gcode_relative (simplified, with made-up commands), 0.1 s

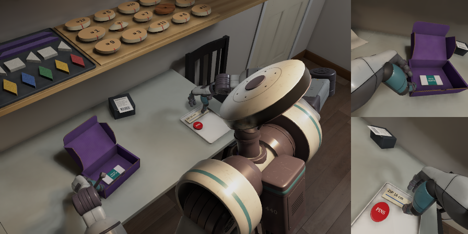R 606 -479 872, 0 0 -100, 100 -4 0, 54, tips 21 21 153, 30 95 155, 6 95 154. L 577 239 882, 7 -61 -79, -96 -25 11, 24, tips 27 -35 153, 30 -77 154, 6 -81 155. Base. Camera -151 662 2087, 45 -56 -69, -73 -67 7

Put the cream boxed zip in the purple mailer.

T1 G91 G1 X-0.8 Y-0.1 Z-4.8 A0.0 B0.0 C0.0 S52.1
T1 M100 (thumb) 0.0 1.7 0.0
T1 M100 (index) 0.0 -2.0 0.0
T1 M100 (middle) 0.0 -1.8 0.0
T2 G91 G1 X0.0 Y0.0 Z0.0 A0.0 B0.0 C0.0 S24.4
